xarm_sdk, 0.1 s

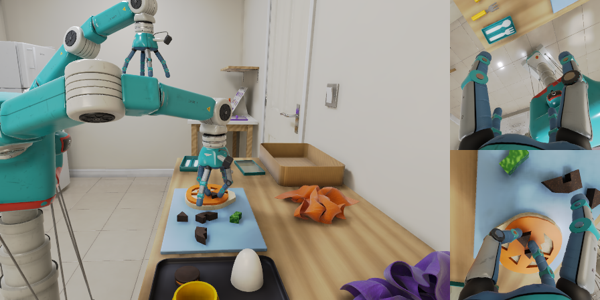R 514 -414 41, 1 -1 -100, -68 73 -1, 18, tips 0 -16 123, 86 0 115, 0 15 124, -86 0 116. L 416 -51 344, 0 0 -100, 0 -100 0, 126, tips 0 73 123, 73 0 123, 0 -73 123, -73 0 123. Base. Camera 229 -1073 332, 42 88 -24, 90 -43 2
right.set_servo_cartesian([514.2, -414.1, 40.9, -179.2, 0.0, -136.9])
right.set_gripper_position(119)
right.move_thumb(0.0, -15.6, 123.3)
right.move_index(86.5, 0.0, 115.4)
right.move_middle(0.0, 15.4, 123.7)
right.move_ring(-86.1, 0.0, 115.8)
left.set_servo_cartesian([416.2, -51.2, 343.8, 180.0, 0.1, 0.0])
left.set_gripper_position(850)
left.move_thumb(0.0, 72.7, 123.1)
left.move_index(72.8, 0.0, 123.1)
left.move_middle(0.0, -72.8, 123.1)
left.move_ring(-72.8, 0.0, 123.1)
base.move(0.0, 0.0, 0.0)

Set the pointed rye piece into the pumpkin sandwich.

right.set_gripper_position(145)
right.move_thumb(0.0, -17.3, 123.5)
right.move_index(91.5, 0.0, 112.5)
right.move_middle(0.0, 17.7, 123.9)
right.move_ring(-92.1, 0.0, 111.8)
